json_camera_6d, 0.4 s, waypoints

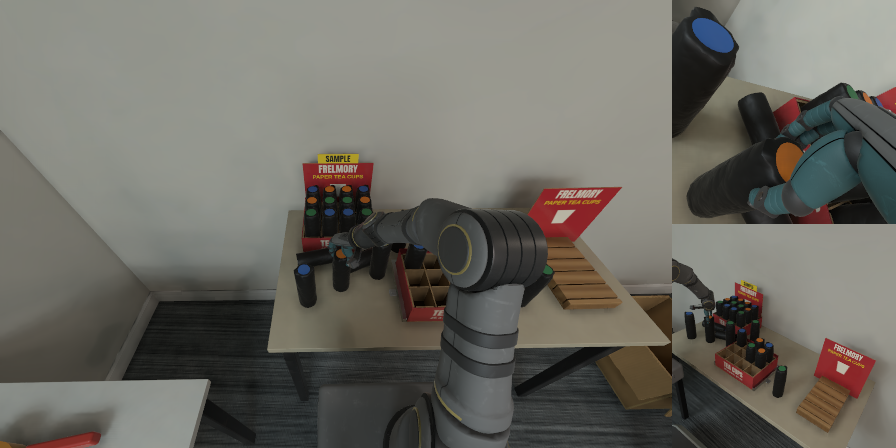R 14 98 790, 0 70 71, -72 -49 49, 40, tips 13 11 105, 18 64 105, 3 64 106. Base. Camera 1541, 0 -70 -71
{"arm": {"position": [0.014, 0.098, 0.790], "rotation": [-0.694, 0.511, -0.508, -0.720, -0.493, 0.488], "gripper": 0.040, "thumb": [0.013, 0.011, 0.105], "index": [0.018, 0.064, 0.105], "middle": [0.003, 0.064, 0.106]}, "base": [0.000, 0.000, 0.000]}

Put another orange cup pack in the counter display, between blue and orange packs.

{"arm": {"position": [0.014, 0.088, 0.780], "rotation": [-0.696, 0.512, -0.504, -0.718, -0.503, 0.481], "gripper": 0.022, "thumb": [0.014, 0.025, 0.103], "index": [0.018, 0.056, 0.104], "middle": [0.003, 0.059, 0.104]}, "base": [0.000, 0.000, 0.000]}
